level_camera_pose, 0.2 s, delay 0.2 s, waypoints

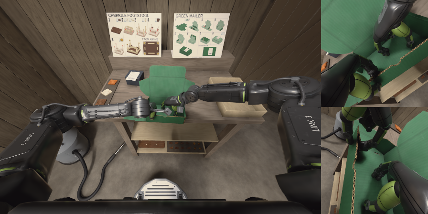R 56 532 422, 0 100 1, -86 -1 51, 57, tips 15 11 124, 24 83 125, 6 83 125, -10 41 66, -21 39 60. L -46 498 362, 0 100 1, -12 1 -99, 10, tips 17 -36 122, 25 -63 125, 9 -60 123, -9 -42 56, -22 -42 51. Base. Head 0 49. Camera 1409, 0 75 66, 100 0 0
R514633355500600501414499551057t500500500i500500500m500500500r500500500l500500500 L489625340500600501488501401010t500500500i500500500m500500500r500500500l500500500 B500500500 E500500

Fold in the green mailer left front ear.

R515636355500600501413499550058t503499500m501501500 L488625342500600501488501401040t499516502i498484500m497488502r500502508l500502504 E500499
